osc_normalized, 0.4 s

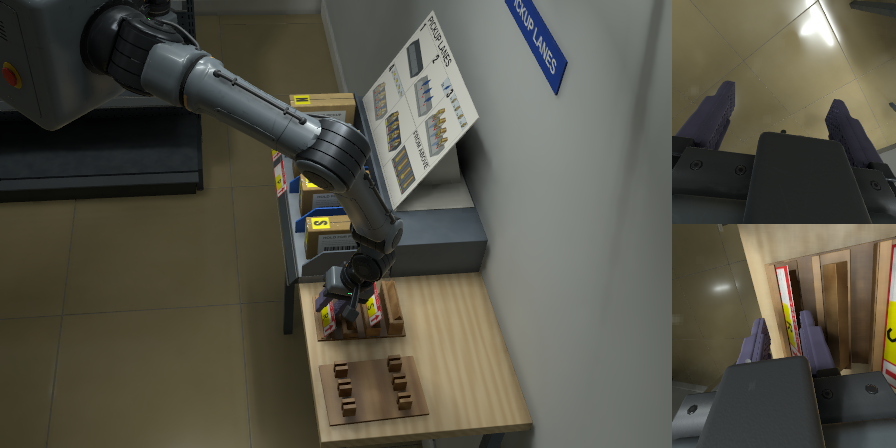R 233 -512 47, -9 38 -92, 67 -66 -34, 33. L 537 315 154, 0 0 -100, 0 -100 0, 94. Base. Camera -671 -1137 1397, 58 40 -71, 62 -78 7

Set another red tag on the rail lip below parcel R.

[0.004, 0.000, -0.002, -0.002, 0.001, 0.001, 1.00, 0.000, 0.000, 0.000, 0.000, 0.000, 0.000, -1.00, 0.000, 0.000, 0.000]
